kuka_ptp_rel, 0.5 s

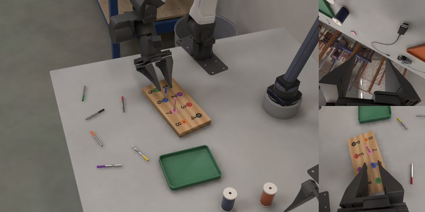R joints -5 -9 143 44 48 93, 276 -170 67, 7 67 -74, 99 -12 -1, 30. L joints -37 -34 140 39 47 -22, 290 344 118, 75 -29 -60, 12 94 -31, 75. Camera 742 560 858, -37 -60 -71, -86 51 2

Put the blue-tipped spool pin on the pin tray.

R: PTP_REL {A1 0.05, A2 0.01, A3 0.14, A4 -0.87, A5 -0.09, A6 0.48}
R: GRIP(0.0)
